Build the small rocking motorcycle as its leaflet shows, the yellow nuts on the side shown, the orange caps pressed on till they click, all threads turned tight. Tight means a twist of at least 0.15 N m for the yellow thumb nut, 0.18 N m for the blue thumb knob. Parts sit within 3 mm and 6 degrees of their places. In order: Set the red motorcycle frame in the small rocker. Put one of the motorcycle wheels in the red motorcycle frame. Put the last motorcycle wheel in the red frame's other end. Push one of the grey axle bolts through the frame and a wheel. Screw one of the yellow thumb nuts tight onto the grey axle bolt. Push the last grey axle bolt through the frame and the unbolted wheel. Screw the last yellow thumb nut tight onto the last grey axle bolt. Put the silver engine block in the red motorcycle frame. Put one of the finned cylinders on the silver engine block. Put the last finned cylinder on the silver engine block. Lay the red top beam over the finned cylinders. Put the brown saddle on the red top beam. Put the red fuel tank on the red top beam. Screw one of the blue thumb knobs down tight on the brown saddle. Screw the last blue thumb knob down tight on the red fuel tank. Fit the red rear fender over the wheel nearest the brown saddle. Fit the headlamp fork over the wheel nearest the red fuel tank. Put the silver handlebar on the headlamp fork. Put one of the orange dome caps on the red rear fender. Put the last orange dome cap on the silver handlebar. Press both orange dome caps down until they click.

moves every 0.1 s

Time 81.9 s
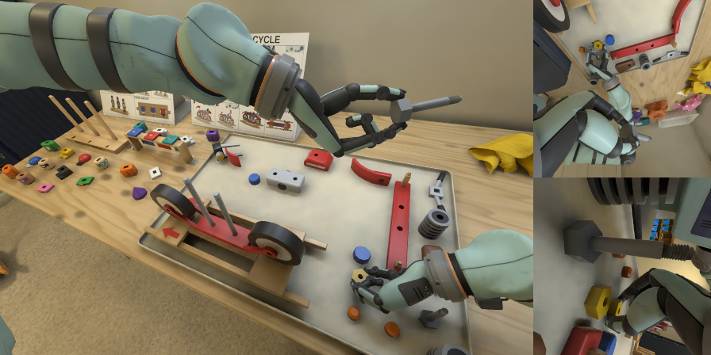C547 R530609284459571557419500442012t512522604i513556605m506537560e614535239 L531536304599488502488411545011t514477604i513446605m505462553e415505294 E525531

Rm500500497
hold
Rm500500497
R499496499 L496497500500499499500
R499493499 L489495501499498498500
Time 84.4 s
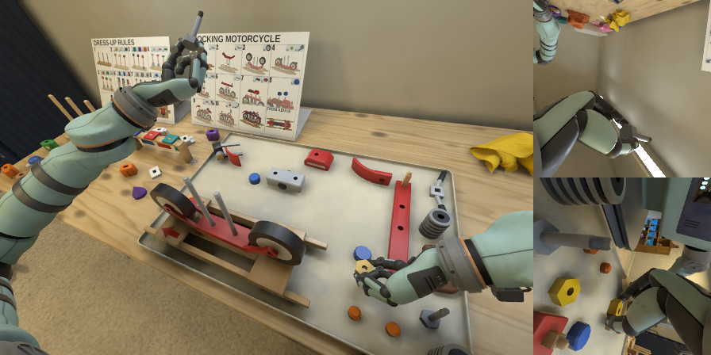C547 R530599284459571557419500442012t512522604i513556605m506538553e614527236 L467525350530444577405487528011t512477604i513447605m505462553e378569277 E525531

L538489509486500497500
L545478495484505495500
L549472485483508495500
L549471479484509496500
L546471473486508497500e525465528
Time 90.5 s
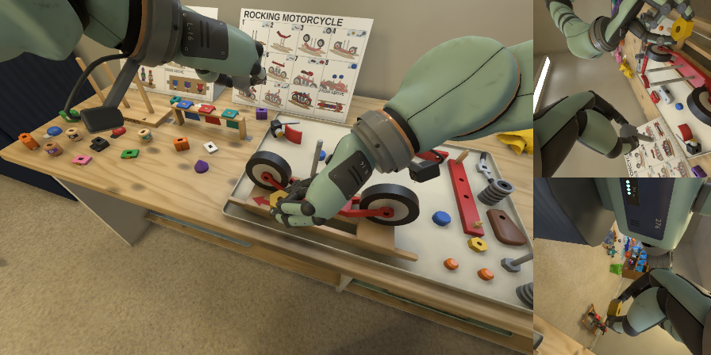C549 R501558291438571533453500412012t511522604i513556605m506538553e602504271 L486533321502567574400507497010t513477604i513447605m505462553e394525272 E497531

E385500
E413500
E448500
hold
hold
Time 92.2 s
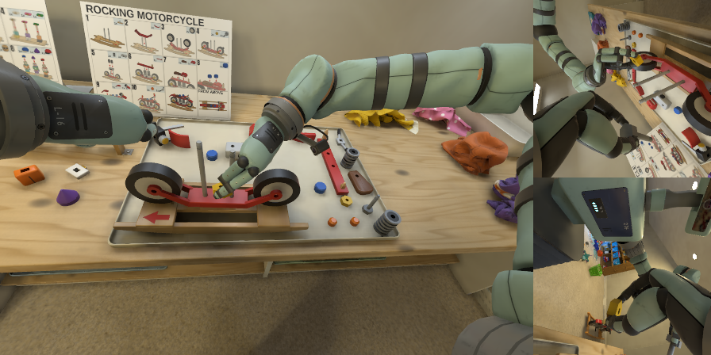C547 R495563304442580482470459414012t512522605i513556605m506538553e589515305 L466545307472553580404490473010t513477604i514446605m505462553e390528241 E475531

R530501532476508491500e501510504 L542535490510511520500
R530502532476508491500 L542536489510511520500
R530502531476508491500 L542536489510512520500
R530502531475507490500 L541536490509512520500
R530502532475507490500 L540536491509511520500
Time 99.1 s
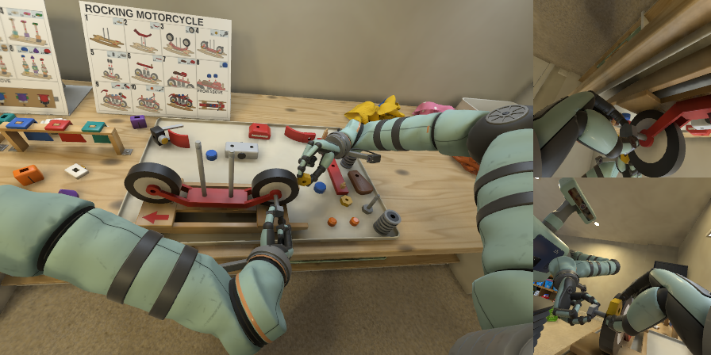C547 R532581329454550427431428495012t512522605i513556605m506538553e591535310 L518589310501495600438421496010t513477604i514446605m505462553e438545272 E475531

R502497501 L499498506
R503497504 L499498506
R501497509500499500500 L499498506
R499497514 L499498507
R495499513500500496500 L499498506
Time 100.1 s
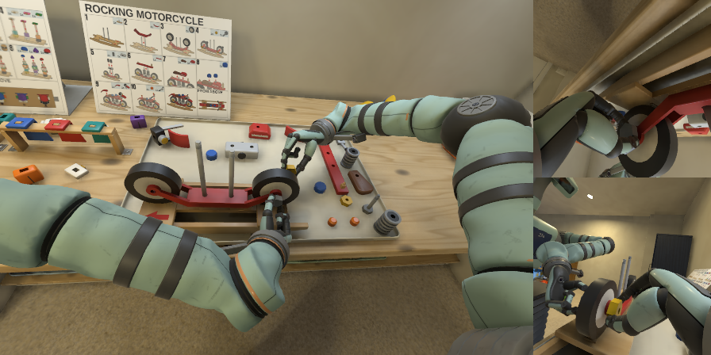C547 R524584337470561427413451495012t512522605i513556605m506538553e582534314 L517589316501495600438421497010t514477604i514446605m505462553e438543272 E475531

R480505499501501481500e486495504
R481504499501501483500e483495505
R484503498501501487500e486497504 L499499499
R489502498501500491500e490499502
R495500498501500495500
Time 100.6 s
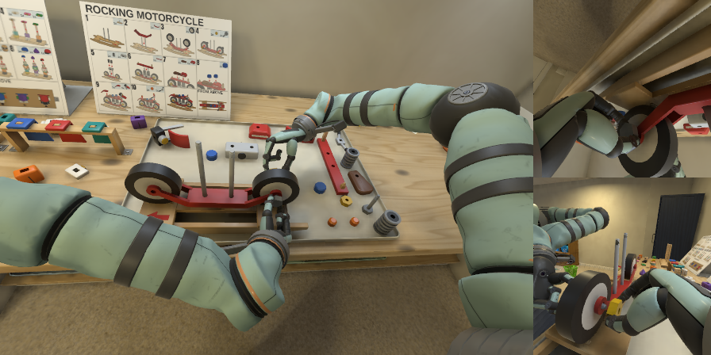C547 R517588337486568428403475495012t512522605i513556605m506538553e576531315 L517589316501495600438422497010t515477604i513446605m505462553e438543272 E475531

hold
hold
Lt500487496i501513496
hold
R500498497
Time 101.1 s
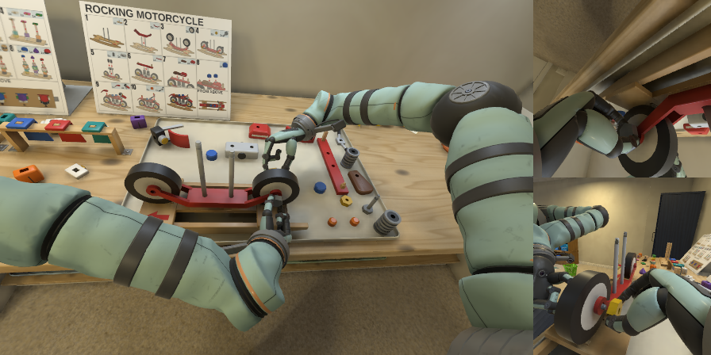C547 R516587337486568428403475495012t512522605i513556605m506538553e576531315 L517589316501495600438421497010t515477604i513446605m505462553e438543272 E475531

R500498495
R500498494
R500499494
R500499494
R500498494499499500500
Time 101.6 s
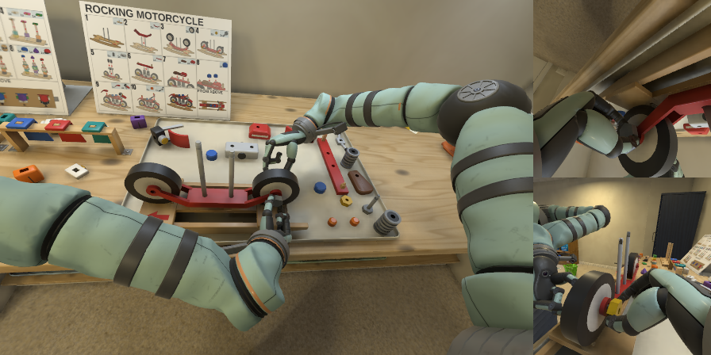C547 R517588335486568428403475495012t512522605i513556605m506538553e578530314 L517589316501495600438421497010t515477604i513446605m505462553e438543272 E475531

R500498494
R500498495500500500500 Lt499487496
hold
hold
hold
Rt503517495i503483495 Lt500484495i503517494
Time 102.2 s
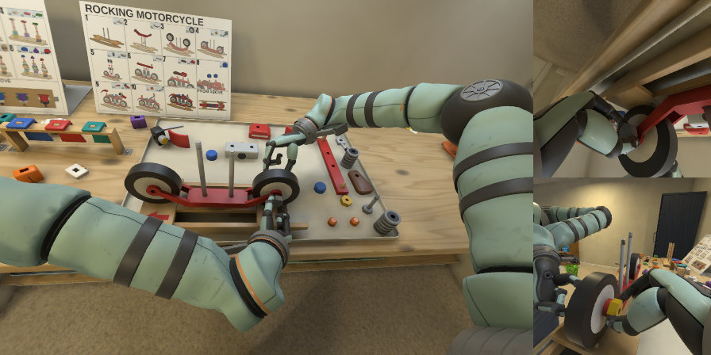C547 R517588333486567427403475495012t512522604i512556605m506538553e578530314 L517589316501495600438422497010t514477604i513446605m505462553e438543272 E475531

Rt504527490i505474489 Lt502475490i505526489m500500501e491523498
Rt504531487i505470486 Lt502471487i506530485e485546495
Rt505532486i506469485 Lt502470487i506530485e487554492
Le491555488
Le496556484
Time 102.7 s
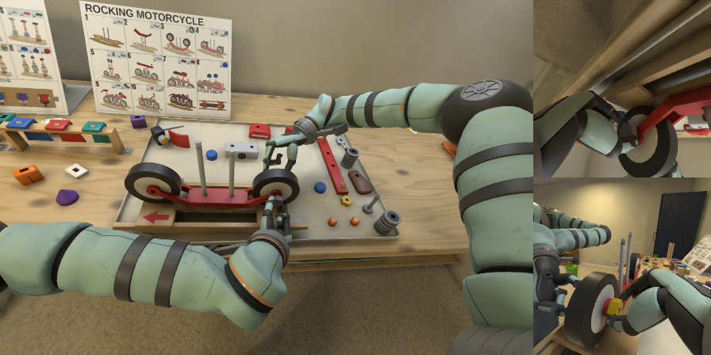C547 R517588333486567427403475495011t512523604i513555605m506538553e578530314 L517589316501496600438421497009t513476604i513447605m505462553e433564269 E475531

L500498498e501554481
Le506553478
R499498498500500497500 L500498499501500502500e510541481
R498498498501500488500e495498501 L499498499500500509500e510516493
R497498498502500478500 L499498499500500516500
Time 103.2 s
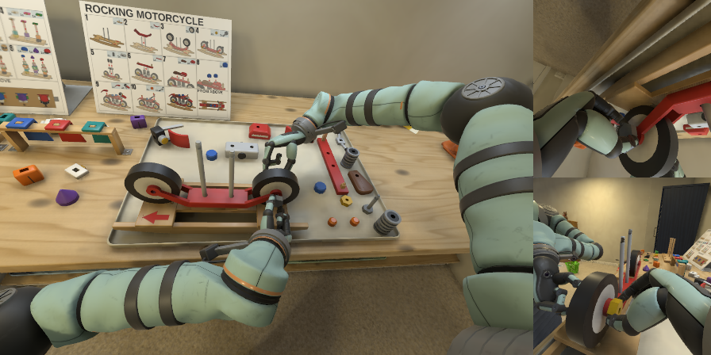C547 R517588333492569428402483495011t512523604i513556605m506538553e578529314 L517589316501496600443418498009t513476604i513446605m505462553e437586260 E475531

R496498498502500469500e481487502 L499498499500500523500
R494498498502500463500e475491504 L499498499499500528500
R494499498503500461500e468491504 L499497500498499530500
R495500498503500461500e461493504 L500497500498499529500
R496500498503500461500e457499504 L500497499498500529500
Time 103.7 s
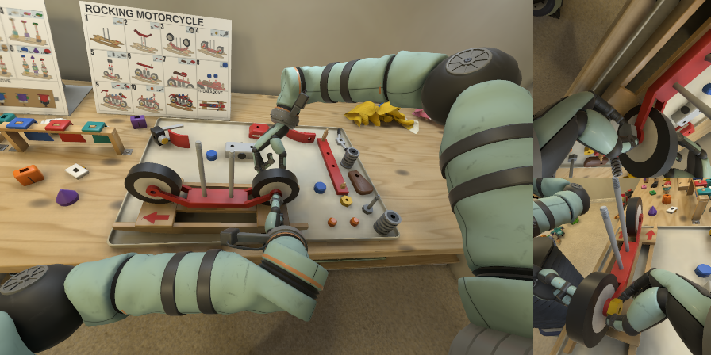C547 R516588333537561430413548496011t512523604i513555605m506538553e564522315 L517589316503499600491400500009t513476604i513446605m505462553e447579265 E475531

R496501498503500461500e455507503 L500498499498500530500e521478509
R496502498503499461500e452513502 L500498499499499530500e520466512
R497503498502499461500e448519500 L500497499499499529500
R497503498502500461500e446524496 L499497499498500529500
R498503498502500464500 L500497498498500527500
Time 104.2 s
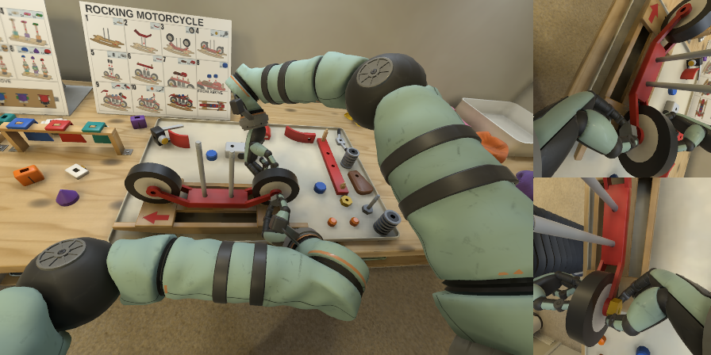C547 R516589334569522432469595499011t512523604i513555605m506538553e539529315 L517589316502504600547412502009t513476604i513447605m505462553e459568269 E475531

R498502497501499470500 L500497498499499522500e516502497
R498501497501499479500e468523492 L500498498499500515500e510508496
L500498498499500507500
hold
R501498496500500499500
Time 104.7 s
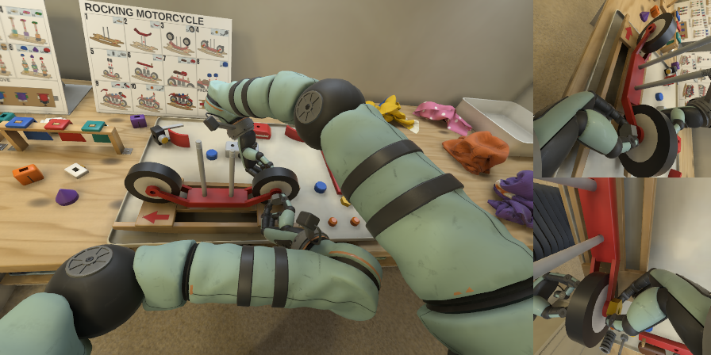C547 R515589334573501432500600501011t512523604i513555605m506538553e526535312 L517588316500506600567426504009t513476604i513446605m505462553e464569267 E475531

hold
hold
hold
R501499497
R502499496 L499498497
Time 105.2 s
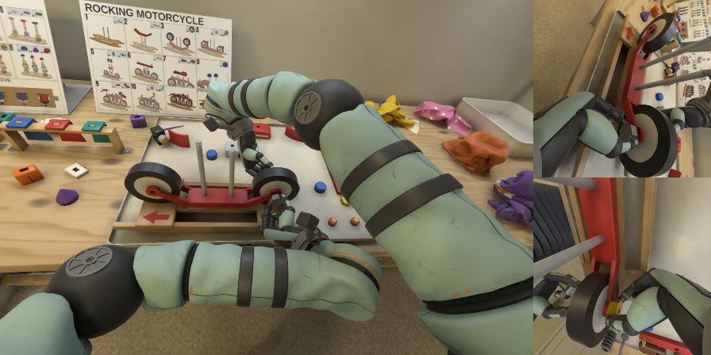C547 R515589334573500432501600501011t512523604i513555605m506538553e526535312 L517588316500506600566425504009t513476604i513447605m505462553e464569268 E475531

hold
hold
Rt503527490i505473489 L499498498501500500500
Rt501512497i502488497 Le498494502
Rt500499500i500501500
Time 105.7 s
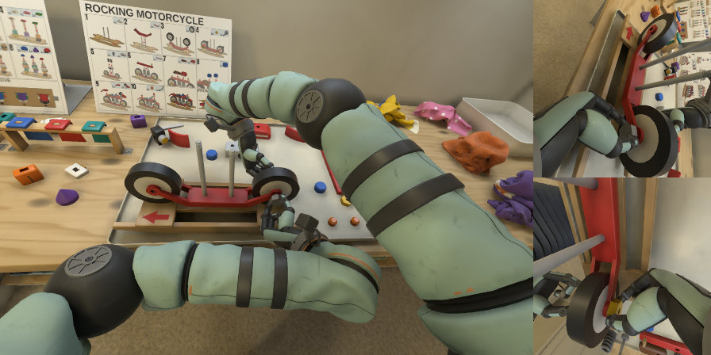C547 R516589333573500432501600501012t512522604i512556605m506538553e527535312 L517589316501505600566425504009t513476604i513447605m505462553e464569268 E475531

R501498497500500502500 L499497498501500499500
R501498497500500510500t500499500i500502500 L499498498501500492500e493489504
R502497497499500519500t500499500i500502500 L499498498501500483500e487480508
R502495497498500529500t500496500i500504500 L499498498501500474500e480476509
R502494497498500538500t500492500i500507500m500499504 L499499498502500468500e474479508
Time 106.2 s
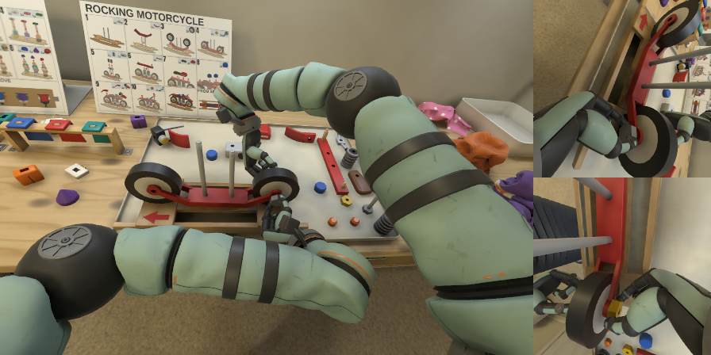C547 R516589333572514432480598499016t512519605i512559605m506538553e540531316 L517589316501503600552414502009t512476604i513447605m505462553e459561271 E475531

R502493498498500542500t500493499i500505500m500500505 L500499498502501465500
R503494498498501542500m499500505 L500499499501501465500
R503494499497501541500t501500500m499500505 L499499499502501465500
R504495499497501541500m500499504 L500499498502500465500
R505496498497501542500m500499503 L500499498502500465500
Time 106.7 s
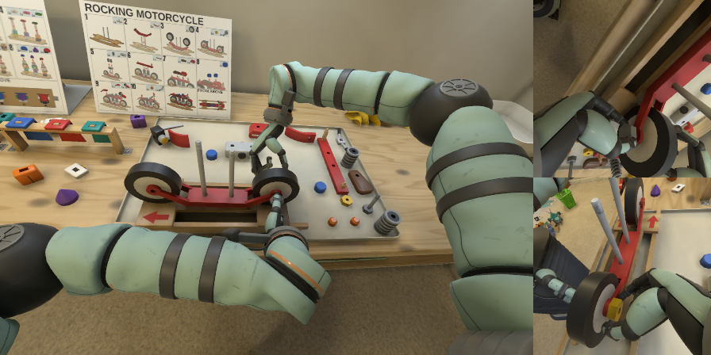C547 R516588333538561431413549496025t513513604i512564605m505537560e572533316 L517589316502498600481402499009t511476604i513447605m505462553e443566270 E475531

R506497498497500542500t500501500m500500502 L500499499503501465500
R506498499497500542500t500501500 L500499499503501465500
R505499499497501542500 L500499498502501465500
R505500498497500542500 L500499498503501465500e482536477
R505501499497500540500 L500499499503500466500
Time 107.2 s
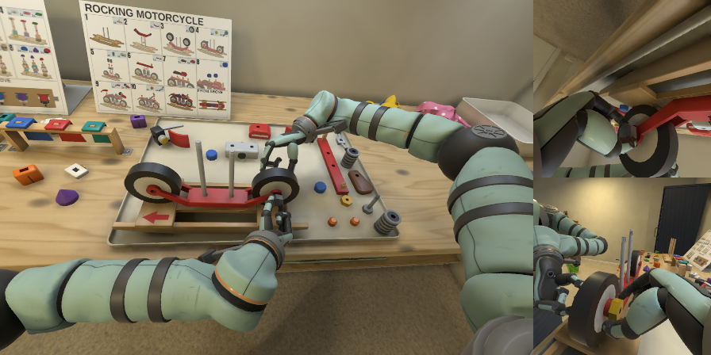C547 R517587333489569428402479495024t513514604i512565605m505537562e589547312 L517589316500494600428431496009t511476604i513447605m505462553e430582261 E475531

R504502499497501534500 L500500499503500472500
R503502498498500525500 L500500498502500479500
R501501498499500514500 L500499498501500489500
L499499499501501496500
Lt506470487m500500499
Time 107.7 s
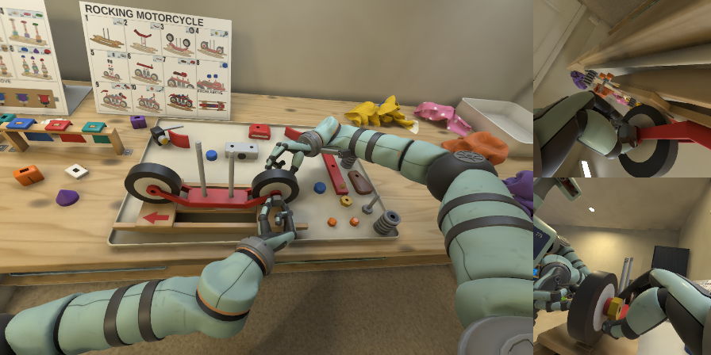C547 R518588333460555426422437496024t513514605i512565605m505537562e590557311 L517589316497493600407464495009t511476604i513447605m505462553e428593254 E475531

hold
hold
hold
R499498499 L501498499
R498498499 L501498500
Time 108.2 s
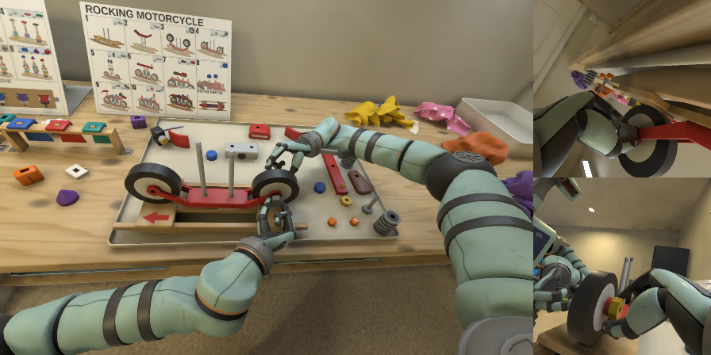C547 R518588334460554426422437496024t513514605i512565605m505537562e590557311 L518589316498492600407464495009t513476604i513447605m505462552e428593254 E475531

hold
hold
hold
Le502506497
Le507517489
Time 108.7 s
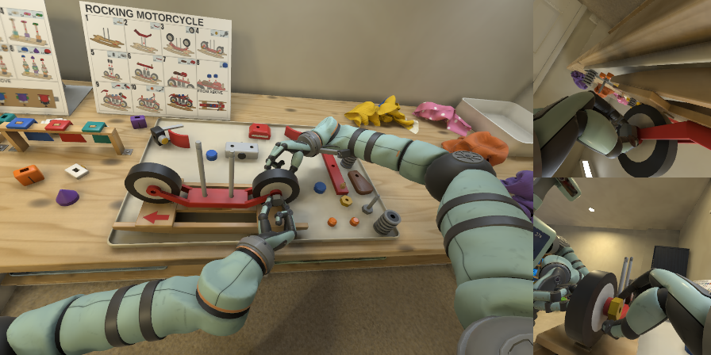C547 R517588333460554426422437496024t513514605i512565605m505537562e589557311 L518589316498492600407464495009t513476604i513447605m505462552e429594253 E475531

Le511524482
Rt500503500i500497500 Le512523482
R500497498t500505500i500495500 L499499498500499500500
Ri500495500
R499497499t500504500i500494500 Le498496503
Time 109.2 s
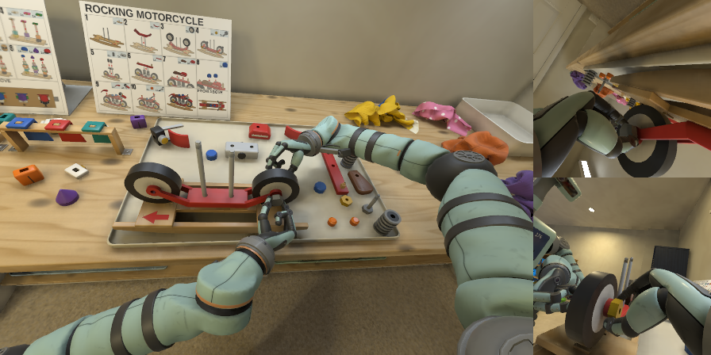C547 R517588334460554426422437496017t513518605i513560605m505537562e590556311 L518589316497493600407464495009t513476604i513447605m505462552e433602247 E475531

Rt500504500i500494500
Rt500504500i500494500
R500498498500499499500t500502500 L500498499500500502500
R499497498500500491500t501511497i502488496m500500499 L500498499500500509500
R497497499501500480500t502523492i504477491m500500497e495481504 L499498499499500516500
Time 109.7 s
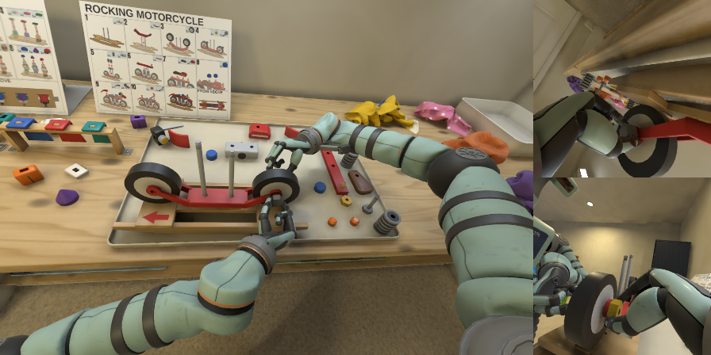C547 R517588333466558426416446496013t513521605i513555605m505537562e589555311 L518589316498492600411456495009t514476604i513447605m505462552e432600249 E475531

R496497498502500470500t504532486i506470485 L498498499499500525500
R495497498503500462500t503531487i505471486m500500497 L498498499498500532500
R495497498503500459500t503531487i505470486m500500497 L499498499497499535500
R495497499503500459500 L499498500497499535500
R495498499503500459500m500500497 L499498500498500535500
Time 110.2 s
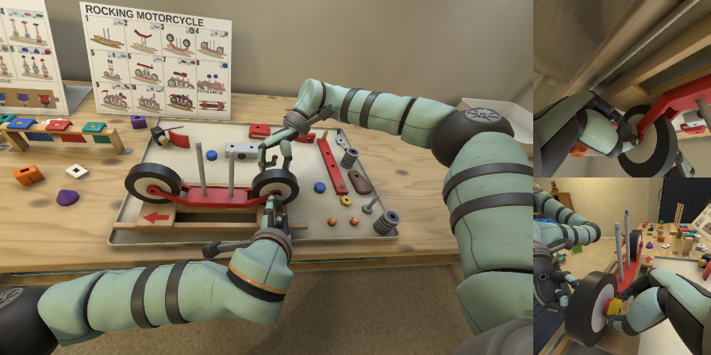C547 R516588334509569428400508495011t513522604i513555605m505537557e582540315 L517590317501495600447415497009t515476604i513447605m505462552e438587261 E475531

R495499499503500459500 L499497499498500535500
R495499498503499458500 L499497499497499535500t501470486
R495500498503499458500m500500498 L499497499497499535500
R495501498503499459500 L499497499498499535500e525475511
R496502498503499459500 L500497499498499535500e524466513
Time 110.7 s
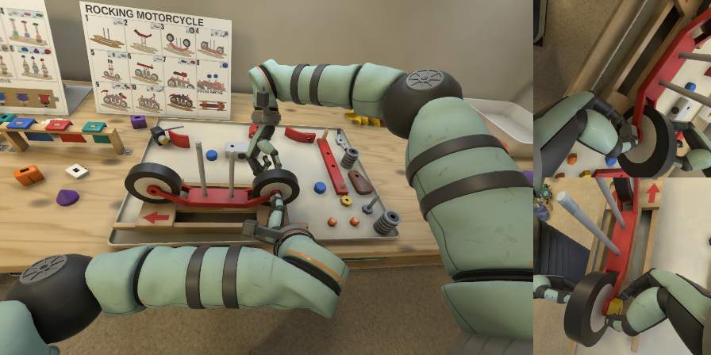C547 R516588334557544431436577497011t513522604i513555605m505537554e558531318 L517589317503501600513401500009t514476604i513447605m505462552e451576267 E475531

R497502498503499459500i505469485m500501498 L499497499498499535500
R498503498503499460500 L499498499498499534500
R498502498502499467500 L500498498498499528500
R499501497501499476500 L500498498499500521500
R500500497501499487500 L500498498499500511500
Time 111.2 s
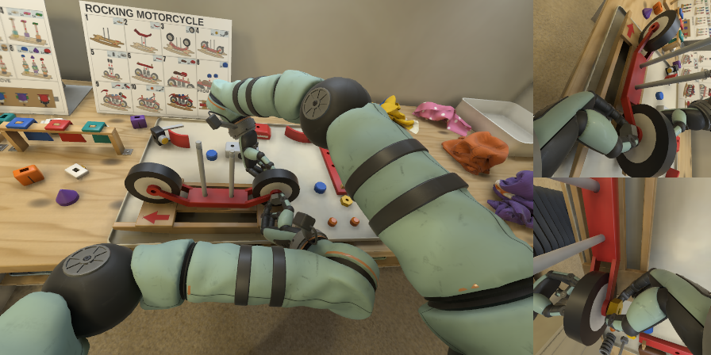C547 R515589334573501432499600501011t514522604i513555605m505538552e528535313 L517589317501505600566425503009t514476604i513447605m505462552e464569268 E475531

R500499497
hold
L499498497500500500500
L499498497
hold
Rt502523491i504476490
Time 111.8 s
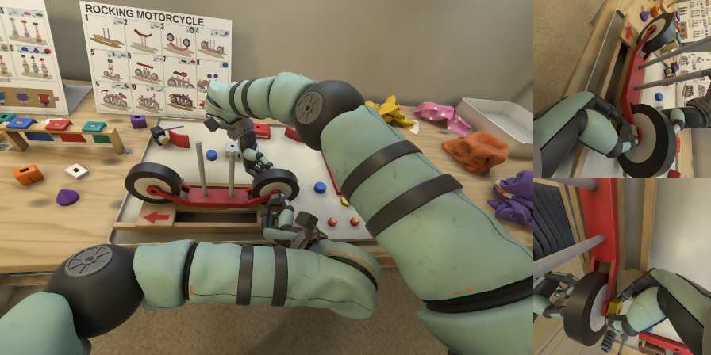C547 R515589334573501432500600501011t514522604i513555605m505538552e527536312 L517589317500506600567425504009t514476604i513447605m505462552e464569268 E475531

R501499496t501508498i501491498
R502499495500500499500t500499500i501500500 L500498496e498496502
Rt500499500i501502500 Le498495502
R501498497500500501500t500499500i501502500 L499498498500500498500
R501497497499500509500t500499500i500502500 L499498498501500491500e492490504
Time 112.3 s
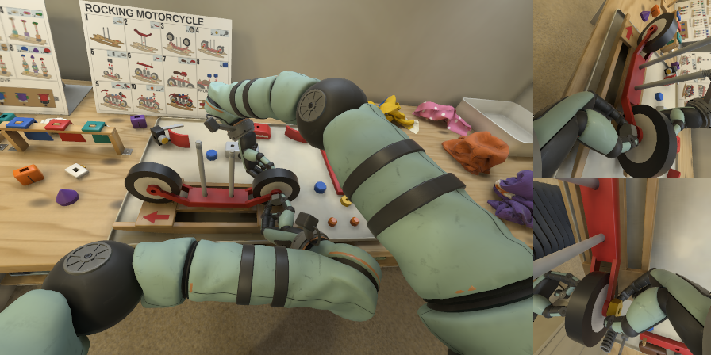C547 R516589333574501432500600501015t513520604i513558605m505538552e527535313 L517589317500505600566425504009t513476604i513447605m505462552e464568268 E475531

R501496497498500519500t500495500i500505500m500500502 L499499498501500483500e487481507
R502495497498500530500t500494500i500507500m500499505 L499499498502500475500e481477508
R502494498498501538500i500505500 L499499498502500468500e475479508
R502494498498501541500t499498500m500500505 L500499499501501465500
R502494499498501542500m500500505e557504502 L500499499501501465500
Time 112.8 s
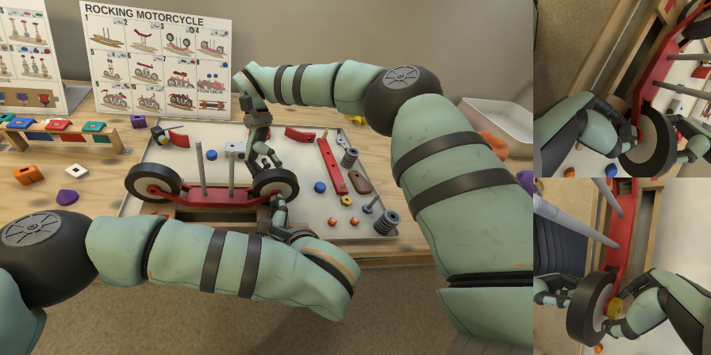C547 R516588333562539432445583497024t513514604i513564606m505537557e554530318 L517589316502501600521402501009t513476604i513447605m505462552e453559272 E475531

R503494499497501542500 L499499499502500465500
R504495498497501541500m500500503 L499499498502500465500
R505496498497501541500 L500500498502501465500
R505497498497501542500i500499500m500500501 L500499499503501465500
R506498498497501542500 L500499499503500465500
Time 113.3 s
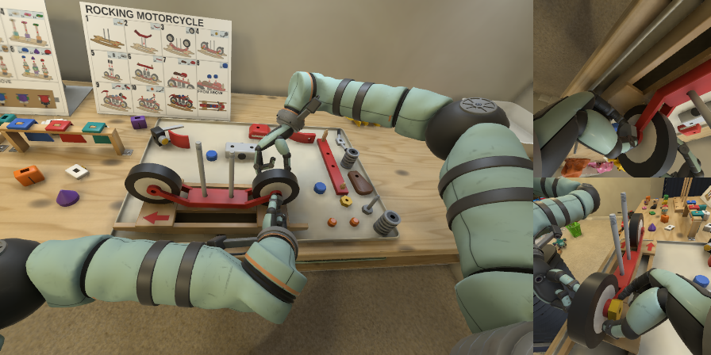C547 R516588333517569429402519495024t513515604i513564606m505537562e580538315 L517590317501496600455411497009t512476604i513447605m505462552e437571268 E475531

R506499499497501542500 L501499498502500465500
R505501499497500542500 L500500498502501465500e482537478
R505502499497500540500 L500500499503501466500
R504501499497500534500 L500499499503500472500
R503501498498501525500 L500499498502500479500
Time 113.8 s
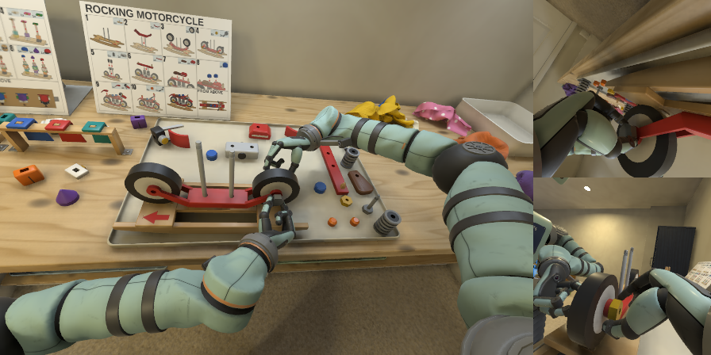C547 R517587333471561427412452495023t513514604i513564606m505537562e590553311 L518589317498494600413451495009t512476604i513447605m505462552e429590256 E475531

R501501498499501514500 L500499498502500489500
hold
hold
hold
hold
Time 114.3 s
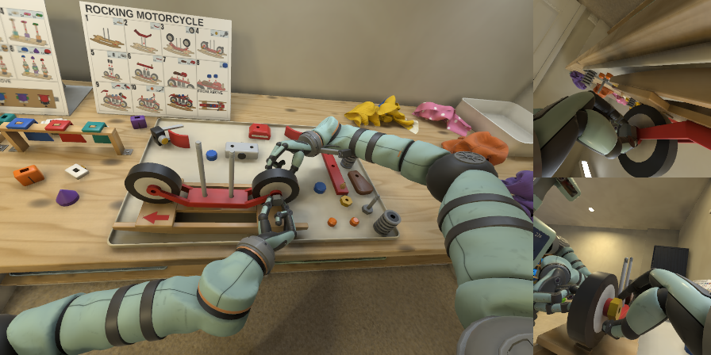C547 R518588333460554426422438497023t513514604i513564606m505537562e590557311 L518590316497492600407464495009t512476604i513447605m505462552e429593254 E475531

L500499499500500499500e503509493
Rt500501500i500498500 Le506517488
R499498498500499500500t500505500i500494500 L500498499
R498498498499499500500 L500498500e501504498
Rt500505500i500494500 Le500501499
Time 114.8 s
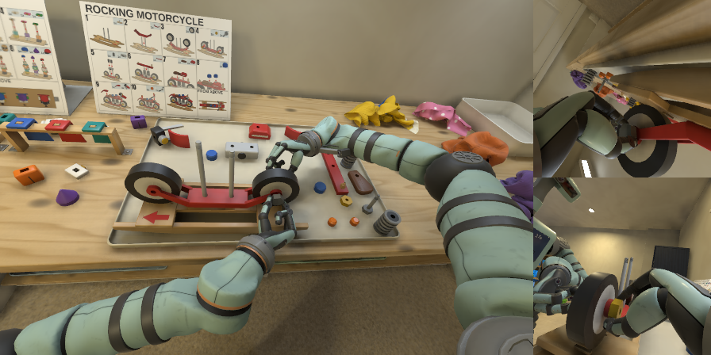C547 R517588333460554425422438496017t513518604i513559606m505537562e589557311 L518589317497492600407465495009t512476604i513447605m505462552e431598250 E475531

Rt500504500i500494500
Rt500504500i500494500
Rt500502500i500496499
R499498499501500493500t501514496i502485495m500500499 L499499499500501506500t505470487
R498498499501500484500t502526491i504475489m500500497 L499498500499501514500
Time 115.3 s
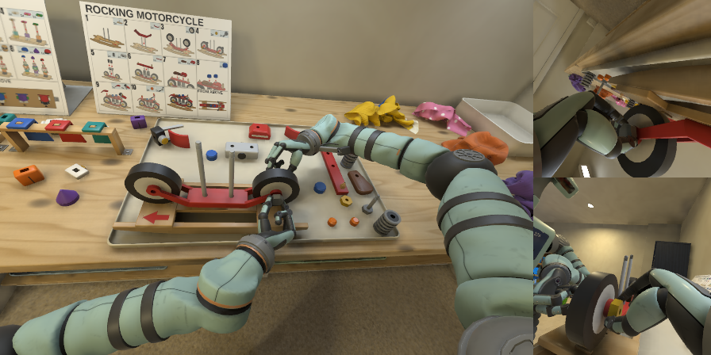C547 R517588333465557426417444496013t513521604i513555605m505537562e589556311 L517590317499492600409458495009t512476604i513447605m505462552e430597251 E475531

R497497498502499473500t504531487i506470485 L499498499499500523500
R496496498503499464500m500500497 L499498499498499531500
R495496498503500460500t503531487i502470485m500500497 L499497500498499535500
R495497498503500459500e475470509 L499497499498500535500
R494498498504499458500t504531487m500500497 L499497499497500535500
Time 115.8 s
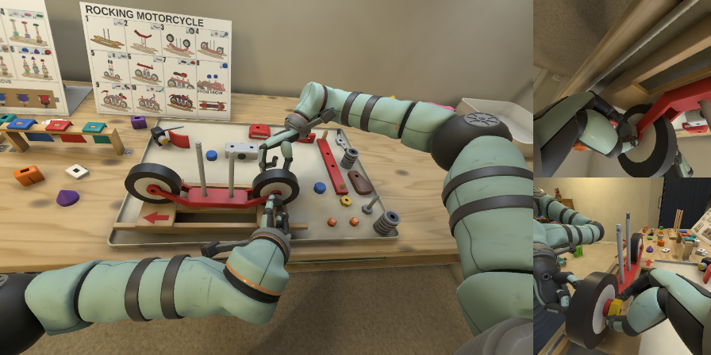C547 R516588333506568427400503494011t512522604i513555605m505537557e583542314 L517590317502494600443418497009t513476604i513447605m505462552e435582263 E475531

R494499499504499458500 L498498500497499535500
R495501498503500459500 L499498500498499535500
R495500498503500459500m500500498 L499497499498499535500
R496500498503499459500 L499497499498499535500
R496501498503499459500 L499497499498499535500e529496502
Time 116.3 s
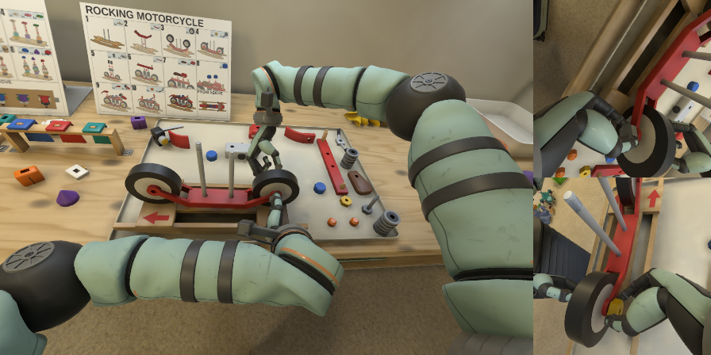C547 R516589334558543431438579496012t514522604i514555605m505537554e559531318 L517589318503501600515401500009t514476604i513447605m505462552e449571269 E475531

R496503498503499458500m500501498 L500497499498499535500
R497503497503498459500 L500498499498500535500
R498502497502498465500 L500497498498500530500
R499501497502499472500 L499497498499499523500
R499500497501499483500 L499497499500499514500t497471487e509494500
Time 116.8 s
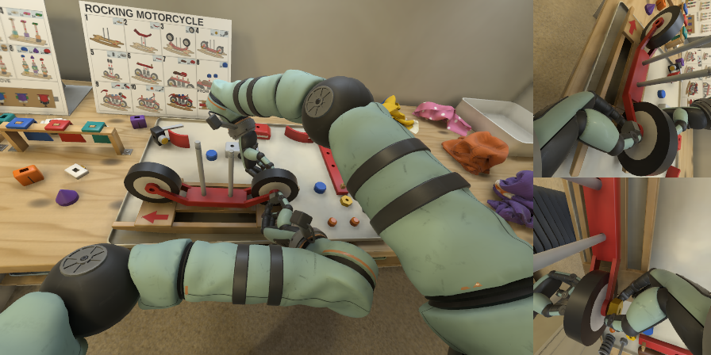C547 R515589334574501432498600500012t514522604i514555605m505538552e529535313 L517589317501506600564423504008t521475604i513446605m505462552e463569268 E475531

L498497499501499506500
R501500497500500499500 L498498498t493472487i506531484
hold
R501499497
Rt502528490i504473488 Lt491473487i506532484
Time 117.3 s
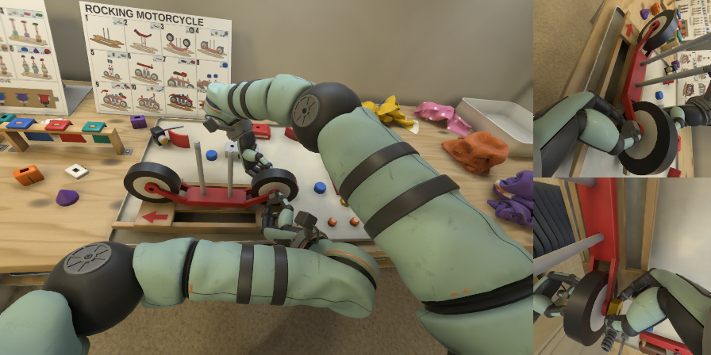C547 R515589334574499432501600500012t514522604i514555605m505538552e526536312 L517589317501506600566425504008t521474604i512446606m505462552e464568268 E475531

Rt500513496i501487496 L497497498
R502499496501500500500t500499500i501500500 L496496498e497493503
Ri501501500 Le498492503
Rt500499500i500502500 Lt491473488i506533483
R502498497500500507500t500499500i500502500 L498497498501499495500e495492503
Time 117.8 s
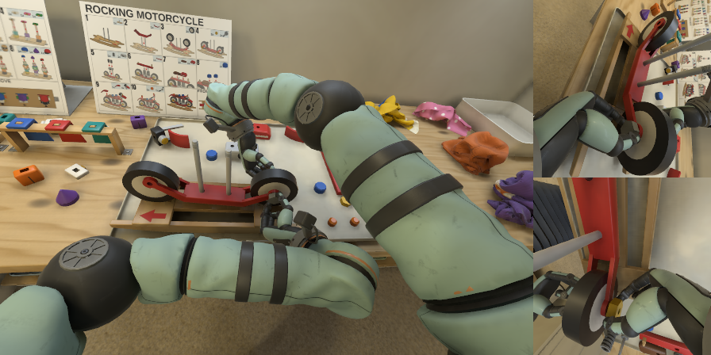C547 R515589333574501433500600501017t514518605i514557605m505538552e527536312 L517589317501506600565424504008t517474604i512445606m505462552e463566269 E475531

R501497497499500516500t500498500i500504500 L497497498502499486500e489484506
R502496497498500527500t499495499i499507500m500499504 L498498499502499477500e482478508
R502495497498500536500m500498506 L499499499502500469500e477477507
R502493498498501541500t499498500m500499507 L500499499502500466500e471488504
R502493499498501542500m500500505 L500499499502500464500
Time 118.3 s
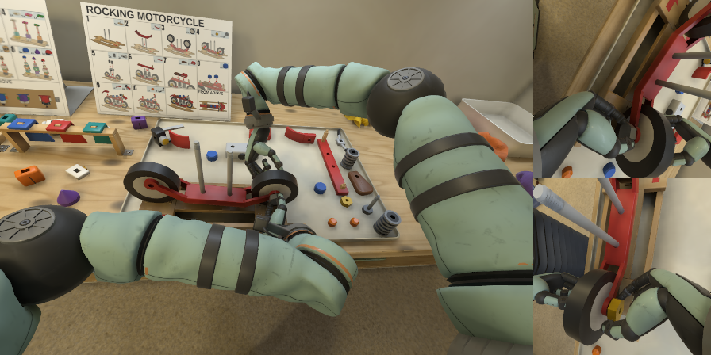C547 R516589333561541432442582497024t513513604i513564605m505536559e552531318 L516589318502501600519402501008t506475603i515447606m505462552e454557272 E475531

R504495499497501542500m500500504 L501500498502500464500
R504495499497501541500 L501499498503501465500t509472488i504530484
R505495498497501541500m500500502 L501499498503501465500
R505496498497500542500e537518493 L500498498503501465500t515472488
R505497499497500542500e531522492 L500498499503501465500
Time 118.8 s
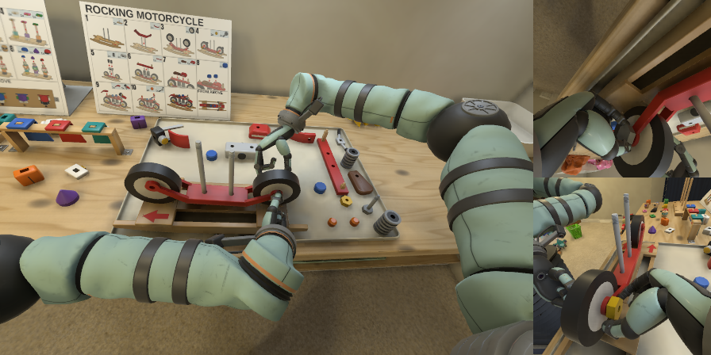C547 R516588333521568430403524494024t513514605i513564605m505536562e579538315 L517589317501497600459409498007t501475603i515449605m505462552e437568269 E475531

R505499499497501542500e526528493 L500499499503501465500t516470487i504527485e477535482
R505500499496501542500 L500499499503500465500
R505500498496500542500 L500499498503500465500
R505501498497500536500 L500499498503501470500
R503501498498500528500 L500499498503501477500
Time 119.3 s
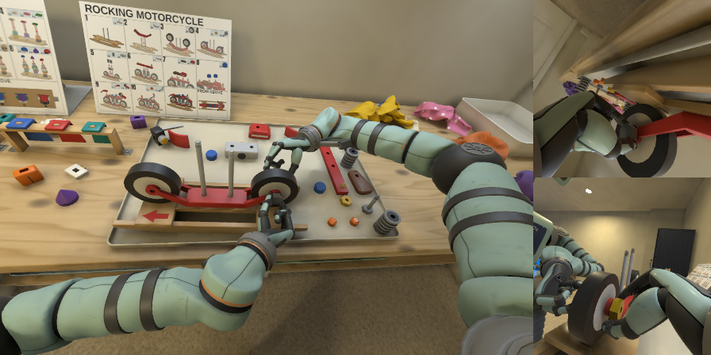C547 R518588333467559426416446495024t513514605i513564605m505536562e590552311 L517589317498493600410456495009t510477604i514448605m505462552e428587257 E475531

R501501498499500517500 L499499499502500486500
R500500498499500507500 L499499499
hold
hold
hold
